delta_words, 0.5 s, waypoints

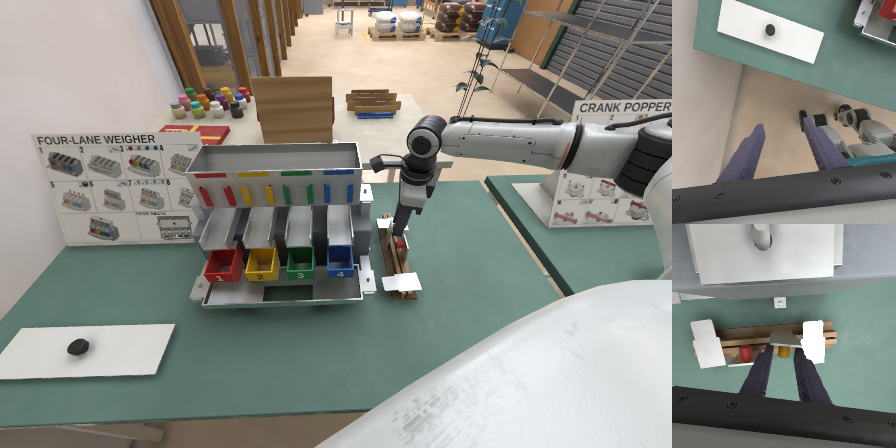R 162 489 461, -2 100 8, 18 -7 98, 32. L -412 269 -11, 0 100 0, 89 0 46, 61. Base. Head -27 46. Camera 1359, 0 72 69, 100 0 0

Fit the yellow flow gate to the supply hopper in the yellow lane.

R right 1 down 6 near 1 tipaway 0 close 6 L right 0 B500500500
